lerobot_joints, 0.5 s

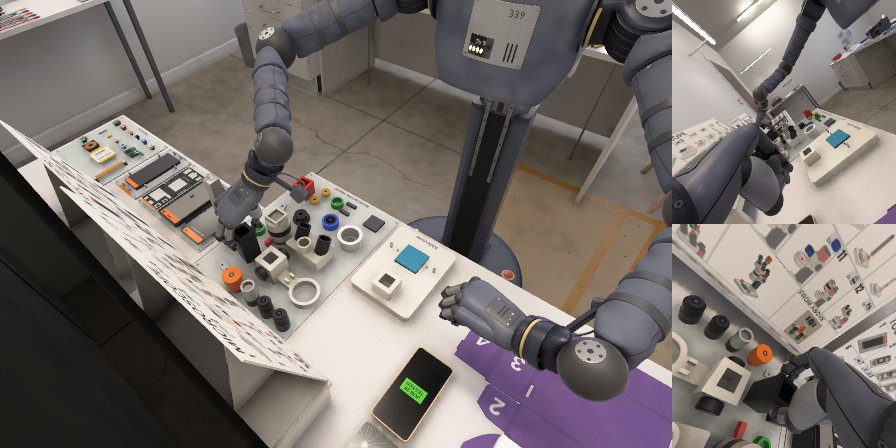R joints 62 44 -76 89 32 -73 60, 636 -289 92, -4 -20 -98, 98 -21 0, 35, tips 15 22 124, 23 72 125, 6 71 125, -10 40 59, -21 40 54. L joints 60 36 -61 55 132 -86 -95, 572 167 147, -11 -49 -87, 18 85 -50, 0, tips 21 -44 80, 18 -47 124, 6 -44 74, -10 -40 66, -22 -39 60. Torso joints 742. Base. Camera 942 232 754, -50 -42 -75, -59 80 -5
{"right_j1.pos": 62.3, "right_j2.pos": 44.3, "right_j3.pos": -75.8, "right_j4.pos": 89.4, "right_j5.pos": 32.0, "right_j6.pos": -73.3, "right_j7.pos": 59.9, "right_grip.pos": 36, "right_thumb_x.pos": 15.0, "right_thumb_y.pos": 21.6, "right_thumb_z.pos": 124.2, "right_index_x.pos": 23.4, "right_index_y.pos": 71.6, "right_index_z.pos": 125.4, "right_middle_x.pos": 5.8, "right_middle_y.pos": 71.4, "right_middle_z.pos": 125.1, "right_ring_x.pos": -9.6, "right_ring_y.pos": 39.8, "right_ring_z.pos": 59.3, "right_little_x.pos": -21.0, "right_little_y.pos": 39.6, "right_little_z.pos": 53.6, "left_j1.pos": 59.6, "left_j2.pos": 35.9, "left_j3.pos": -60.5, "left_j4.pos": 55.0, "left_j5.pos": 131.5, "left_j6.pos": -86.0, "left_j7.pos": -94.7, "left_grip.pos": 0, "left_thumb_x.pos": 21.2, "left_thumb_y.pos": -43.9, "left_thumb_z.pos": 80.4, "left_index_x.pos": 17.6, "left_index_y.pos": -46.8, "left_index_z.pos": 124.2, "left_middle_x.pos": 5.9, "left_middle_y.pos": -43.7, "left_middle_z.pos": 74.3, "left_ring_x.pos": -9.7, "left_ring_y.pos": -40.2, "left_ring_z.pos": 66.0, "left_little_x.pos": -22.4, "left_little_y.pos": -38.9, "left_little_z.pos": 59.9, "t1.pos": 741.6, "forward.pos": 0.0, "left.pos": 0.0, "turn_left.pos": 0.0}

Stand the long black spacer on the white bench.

{"right_j1.pos": 70.3, "right_j2.pos": 40.3, "right_j3.pos": -74.3, "right_j4.pos": 94.3, "right_j5.pos": 37.3, "right_j6.pos": -83.9, "right_j7.pos": 57.9, "right_grip.pos": 21, "right_thumb_x.pos": 16.0, "right_thumb_y.pos": 39.6, "right_thumb_z.pos": 120.2, "right_index_x.pos": 22.5, "right_index_y.pos": 62.1, "right_index_z.pos": 123.5, "right_middle_x.pos": 5.8, "right_middle_y.pos": 62.4, "right_middle_z.pos": 123.1, "right_ring_x.pos": -10.1, "right_ring_y.pos": 41.2, "right_ring_z.pos": 56.6, "right_little_x.pos": -21.0, "right_little_y.pos": 40.6, "right_little_z.pos": 52.0, "left_j1.pos": 59.5, "left_j2.pos": 35.8, "left_j3.pos": -60.5, "left_j4.pos": 54.7, "left_j5.pos": 131.5, "left_j6.pos": -86.1, "left_j7.pos": -94.9, "left_grip.pos": 0, "left_thumb_x.pos": 21.7, "left_thumb_y.pos": -44.6, "left_thumb_z.pos": 81.1, "left_index_x.pos": 17.4, "left_index_y.pos": -48.1, "left_index_z.pos": 125.0, "left_middle_x.pos": 5.9, "left_middle_y.pos": -43.4, "left_middle_z.pos": 74.2, "left_ring_x.pos": -9.8, "left_ring_y.pos": -40.3, "left_ring_z.pos": 66.2, "left_little_x.pos": -22.2, "left_little_y.pos": -39.0, "left_little_z.pos": 60.5, "t1.pos": 742.1, "forward.pos": 0.0, "left.pos": 0.0, "turn_left.pos": 0.0}
